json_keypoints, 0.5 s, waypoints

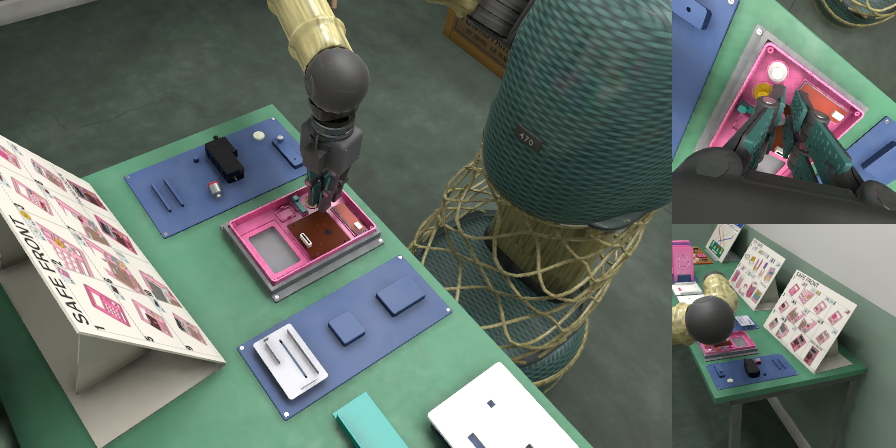R 581 -106 53, 0 0 -100, -28 96 0, 10. Camera 1017 394 799, -43 -46 -78, -79 60 8
{"arm": {"points": [580.6, -106.4, 172.9, 584.9, -120.6, 52.9, 576.6, -92.2, 52.9]}}

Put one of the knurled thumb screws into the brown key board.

{"arm": {"points": [580.4, -106.1, 169.6, 583.6, -118.5, 49.6, 575.9, -92.5, 49.7]}}
